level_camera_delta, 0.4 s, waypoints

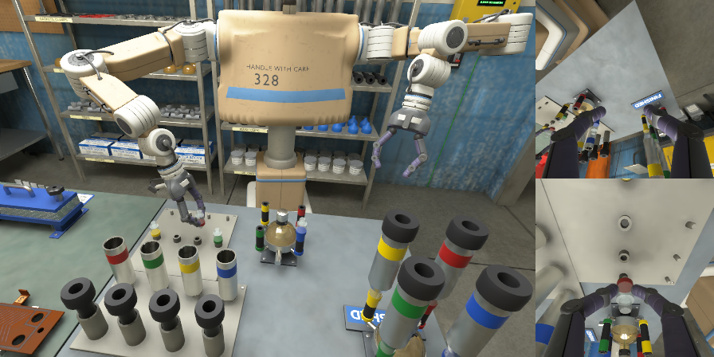R -175 519 603, 34 94 -5, 13 0 99, 16, tips 0 -16 144, 0 17 146. L 325 357 623, -21 94 -28, 79 0 -61, 54, tips 0 36 146, 0 -35 147. Base. Camera 1357, 1 54 84, 100 -3 0

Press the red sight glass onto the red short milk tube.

R624415509500499500485t500535477i500449460 L501500500500500500501t500501500i500500500 B500500500
